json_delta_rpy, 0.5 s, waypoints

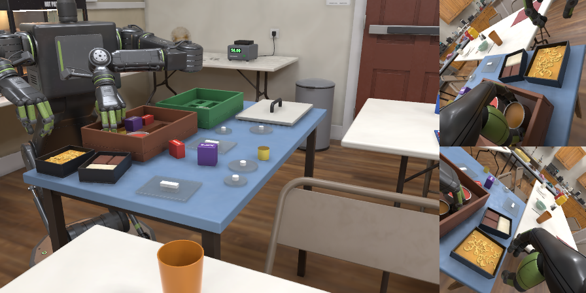R 433 -267 116, 4 2 -100, 90 43 4, 34, tips 15 22 124, 24 71 125, 6 71 125, -10 40 66, -22 39 59. L 382 -60 53, 1 0 -100, -97 24 -1, 45, tips 15 -16 124, 24 -76 126, 6 -76 125, -10 -42 56, -22 -41 51. Base. Camera 1467 -537 417, -72 60 -34, 64 77 -1

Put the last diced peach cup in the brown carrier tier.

{"right": {"position": {"x": -0.1, "y": 0.1, "z": 0.0}, "thumb": {"thumb_x": -0.1, "thumb_y": -0.4, "thumb_z": 0.0}, "index": {"index_x": 0.0, "index_y": -0.1, "index_z": 0.0}, "middle": {"middle_x": 0.0, "middle_y": 0.1, "middle_z": 0.0}, "ring": {"ring_x": 0.1, "ring_y": -0.3, "ring_z": -0.5}, "little": {"little_x": 0.5, "little_y": 0.1, "little_z": -1.8}}, "left": {"position": {"x": -0.2, "y": -0.3, "z": -6.4}, "rotation": {"roll": 0.3, "pitch": 0.2, "yaw": 0.0}, "grip": 0.32, "thumb": {"thumb_x": 3.0, "thumb_y": -21.0, "thumb_z": -4.0}, "index": {"index_x": -1.6, "index_y": 10.4, "index_z": -2.5}, "middle": {"middle_x": -0.2, "middle_y": 10.6, "middle_z": -3.5}, "ring": {"ring_x": -0.2, "ring_y": -0.3, "ring_z": -0.4}, "little": {"little_x": 0.7, "little_y": 0.8, "little_z": 0.8}}, "base": {"forward": 0.5, "left": -0.6, "turn_left": 0.0}}
